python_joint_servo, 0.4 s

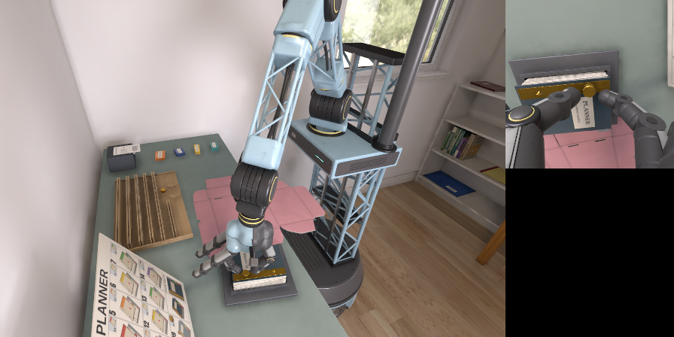R joints -38 38 5 105 -10 37 68, 561 430 96, 4 -2 -100, 95 -31 5, 24, tips 0 -25 176, 30 125 157, 0 23 178, -30 125 157. Torso joints 506. Base. Camera 728 865 717, -31 -78 -55, -94 35 3
arm.servo_j([-0.657, 0.664, 0.091, 1.829, -0.167, 0.637, 1.182])
arm.gripper.move(0.024)
arm.move_thumb(0.000, -0.025, 0.176)
arm.move_index(0.030, 0.125, 0.157)
arm.move_middle(0.000, 0.023, 0.178)
arm.move_ring(-0.030, 0.125, 0.157)
torso.move(0.506)
base.move(0.000, 0.000, 0.000)

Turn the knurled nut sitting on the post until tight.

arm.servo_j([-0.659, 0.682, 0.087, 1.831, -0.169, 0.616, 1.184])
arm.gripper.move(0.025)
arm.move_index(0.030, 0.124, 0.157)
